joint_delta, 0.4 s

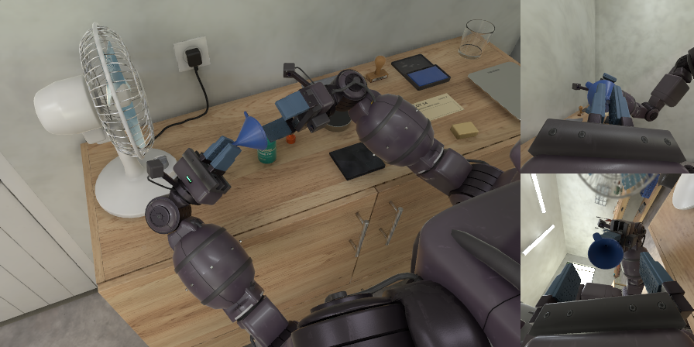R joints 51 6 -20 89 -80 66 3, 594 132 222, -21 98 5, 42 13 -90, 94. L joints 29 1 31 104 122 -87 109, 559 245 230, 13 -80 58, -95 -27 -15, 10. Torso joints 188. Camera 76 340 745, 60 -19 -77, -36 -93 -5

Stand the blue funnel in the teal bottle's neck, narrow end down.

R511473477491480470510490 L500500500500500500500499
